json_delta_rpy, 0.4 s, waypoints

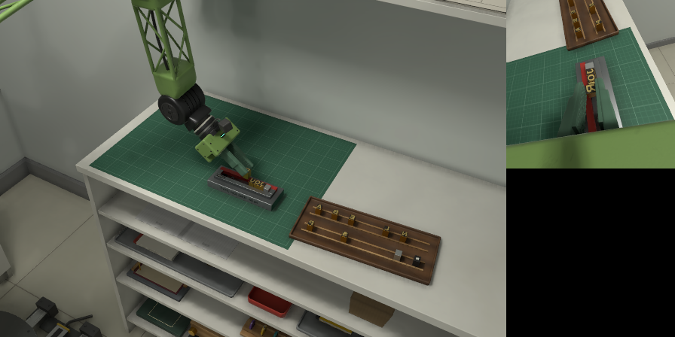R 908 -19 71, 58 -54 -61, -69 -73 0, 16. Base. Camera 664 -961 924, 20 73 -65, 97 -25 1

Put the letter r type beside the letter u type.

{"arm": {"position": {"x": -0.3, "y": 0.0, "z": -13.1}, "grip": 0.00}, "base": {"forward": 0.2, "left": 0.2, "turn_left": 0.0}}
